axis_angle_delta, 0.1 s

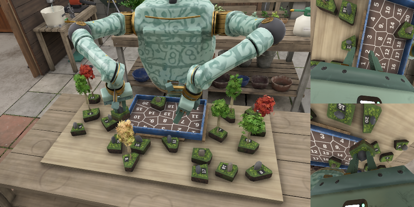R 500 -151 168, -22 -14 -97, 51 -86 1, 24. L 485 83 143, -1 -41 -91, -100 2 0, 40. Base. Camera 1210 227 794, -75 -24 -62, -24 97 -9

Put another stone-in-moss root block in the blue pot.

right position: -2.9 5.1 0.5; rotation: 0.03 0.07 -1.00 8.2; gripper: 0.0
left position: 4.6 3.3 -0.7; rotation: -0.99 -0.11 0.00 2.1
base: 0.0 0.0 0.0
